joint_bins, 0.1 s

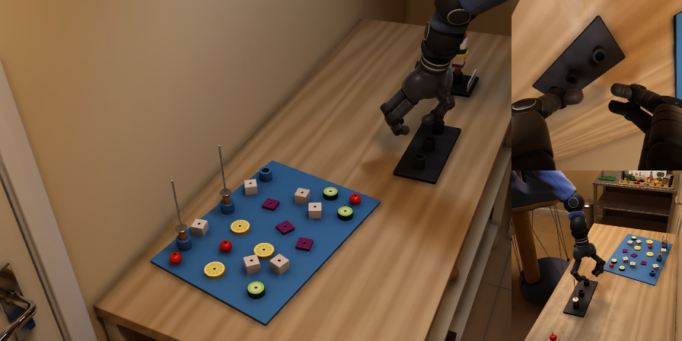R joints 32 132 -85 101 -30 14 64, 134 -1044 98, 11 -25 -96, 97 23 5, 40, tips 0 -32 159, 15 31 160, -15 30 160. Torso joints 672. Base. Camera 545 177 897, -3 -81 -58, -99 9 -8

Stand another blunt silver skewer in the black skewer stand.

125 126 137 131 123 125 133 68 128 128 128 128 128 128 128 128 128 128 128 128 128
